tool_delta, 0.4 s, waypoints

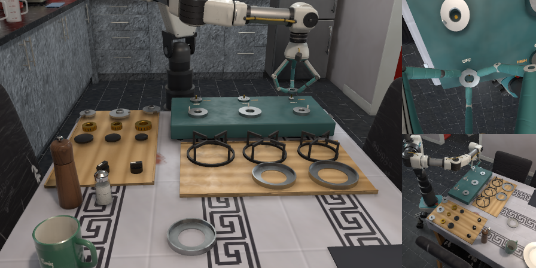R 336 480 1301, 0 100 0, -77 0 64, 37, tips 0 -25 166, 22 13 167, -22 12 167. Base. Camera 549, 0 44 90, 100 -1 0

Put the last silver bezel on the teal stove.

R500501518500500500485t500502499i494497498m506497498 B500500500
